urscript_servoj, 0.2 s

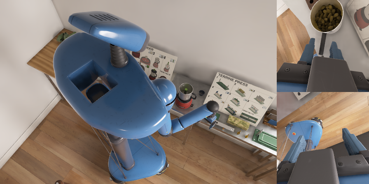R joints 23 1 113 0 -115 -23, 400 -352 173, 0 0 -100, 0 -100 0, 94. L joints 9 -13 101 -34 -94 57, 309 380 69, -19 54 -82, 88 -27 -38, 40. Torso joints 800. Base. Camera -289 -542 1549, 32 43 -85, 74 -67 -6
servoj([0.4041, 0.0192, 1.9806, -0.0003, -1.9995, -0.4051]) # right
rq_move(0) # right
servoj([0.1648, -0.2194, 1.7654, -0.5961, -1.6456, 0.9959]) # left
rq_move(146) # left
set_torso([0.800])
set_base([0.000, 0.000, 0.0000])

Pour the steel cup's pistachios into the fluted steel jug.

servoj([0.1980, -0.2181, 1.7223, -0.5981, -1.5892, 0.9920]) # left
